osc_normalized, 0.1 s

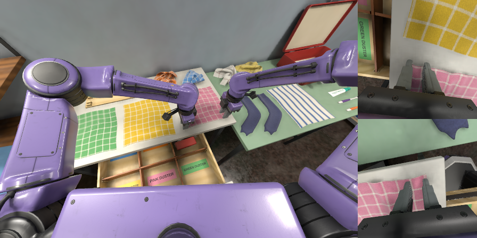R 467 -251 132, 1 0 -100, -97 -25 -1, 24. L 409 -39 132, 0 0 -100, 97 26 0, 24. Base. Camera 118 -2 651, 53 -2 -85, -3 -100 0

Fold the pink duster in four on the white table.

[-0.013, -0.003, 0.000, 0.000, 0.000, 0.000, 0.31, -0.011, -0.003, 0.000, 0.000, 0.000, 0.000, 0.33, 0.000, 0.000, 0.000]
